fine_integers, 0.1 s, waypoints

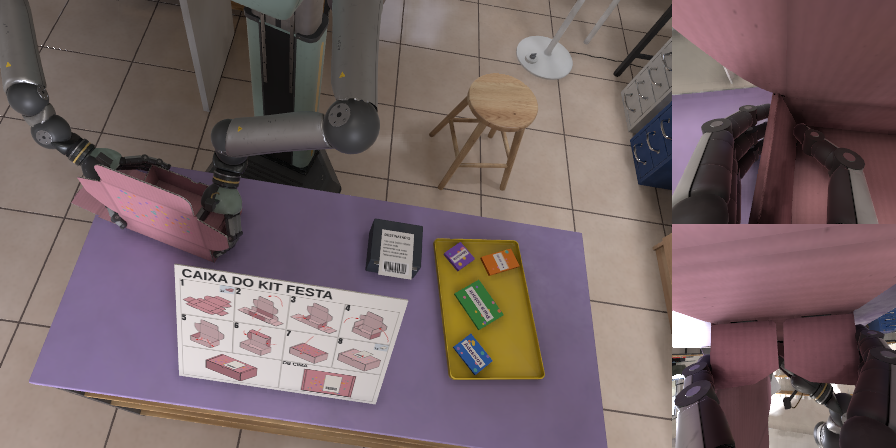R 534 -49 865, -1 84 -54, -100 -2 -1, 126, tips 0 -86 138, 23 80 143, 0 82 141, -23 84 139. L 571 157 856, 75 14 -64, 13 -99 -6, 22, tips 0 20 145, 23 -20 146, 0 -20 147, -23 -19 148. Base. Camera 906 506 1899, -44 -10 -89, -41 91 10
53381,-4902,86479,-16350,15992,8820,12610,0,-8577,13768,2303,7955,14274,0,8212,14100,-2303,8391,13917,57128,15692,85574,-27489,-1379,-12677,2240,0,2031,14458,2303,-1984,14646,0,-1979,14661,-2303,-1939,14755,0,0,0

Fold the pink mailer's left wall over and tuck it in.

53323,-4722,86352,-16299,16048,8816,12610,0,-7299,14411,2303,7001,14670,0,7150,14561,-2303,8098,14090,55197,15594,85941,-27490,-1404,-12652,2011,0,1931,14418,2303,-1907,14664,0,-1814,14625,-2303,-1840,14756,33,31,1
